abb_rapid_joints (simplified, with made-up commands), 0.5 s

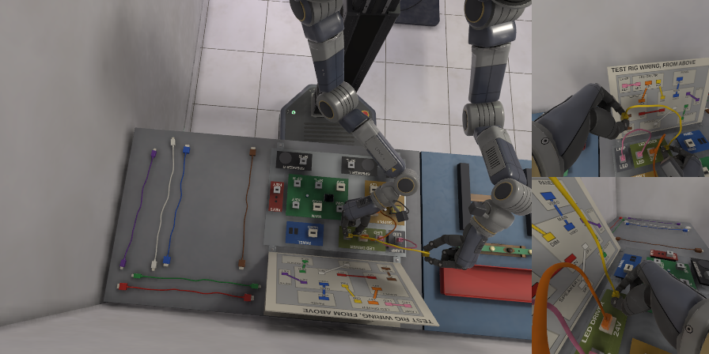R joints -34 40 -9 43 -48 -90 148, 591 -48 57, 60 -8 -79, -4 -100 7, 4, tips 16 32 125, 16 56 126, 7 45 63, -10 43 56, -22 42 51. L joints 18 49 -25 74 41 -72 27, 658 109 253, 4 -59 -81, -100 -6 0, 3, tips 16 -34 124, 16 -58 126, 7 -46 62, -10 -43 56, -22 -42 51. Torso joints 649. Base. Camera 705 -313 1206, -24 0 -97, -3 100 1
T_ROB_R: MoveAbsJ [-34.1,39.6,-8.5,43.1,-47.8,-89.5,148.1], v10, fine, tool0;
T_ROB_R: g_MoveTo 3.7;
T_ROB_R: Set_thumb [15.9,32.0,124.8];
T_ROB_R: Set_index [16.0,56.4,125.7];
T_ROB_R: Set_middle [6.7,45.0,62.7];
T_ROB_R: Set_ring [-10.1,42.8,56.0];
T_ROB_R: Set_little [-22.0,41.6,51.2];
T_ROB_L: MoveAbsJ [17.8,48.5,-24.7,73.5,40.9,-71.6,26.9], v10, fine, tool0;
T_ROB_L: g_MoveTo 2.9;
T_ROB_L: Set_thumb [15.8,-33.8,123.8];
T_ROB_L: Set_index [16.0,-58.1,126.0];
T_ROB_L: Set_middle [6.8,-45.5,62.4];
T_ROB_L: Set_ring [-10.3,-43.3,55.9];
T_ROB_L: Set_little [-22.1,-41.6,50.6];
Set_torso [649.2];
Set_base [0.0,0.0,0.0];

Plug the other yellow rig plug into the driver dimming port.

T_ROB_R: MoveAbsJ [-33.8,39.5,-8.5,42.8,-47.7,-89.1,148.1], v10, fine, tool0;
T_ROB_R: g_MoveTo 0.0;
T_ROB_R: Set_thumb [16.5,49.3,119.4];
T_ROB_R: Set_index [19.2,40.2,119.7];
T_ROB_R: Set_ring [-9.8,43.0,55.5];
T_ROB_R: Set_little [-21.6,41.6,51.2];
T_ROB_L: MoveAbsJ [17.8,48.6,-24.7,73.4,41.0,-71.6,26.9], v10, fine, tool0;
T_ROB_L: g_MoveTo 0.0;
T_ROB_L: Set_thumb [17.1,-42.7,121.1];
T_ROB_L: Set_index [17.3,-47.6,122.1];
T_ROB_L: Set_middle [6.7,-45.5,62.3];
T_ROB_L: Set_ring [-10.4,-43.5,55.6];
T_ROB_L: Set_little [-21.7,-41.6,50.5];
Set_base [-0.2,0.1,0.0];
